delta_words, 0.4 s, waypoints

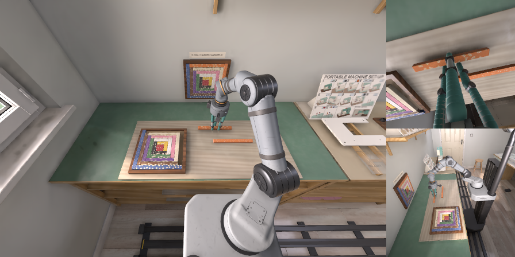R 144 674 569, -1 100 0, 87 1 50, 32. Base. Head 0 50. Camera 1519, 0 77 64, 100 0 0

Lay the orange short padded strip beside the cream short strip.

R left 46 up 30 near 4 tipaway 0 close 7 B500500500
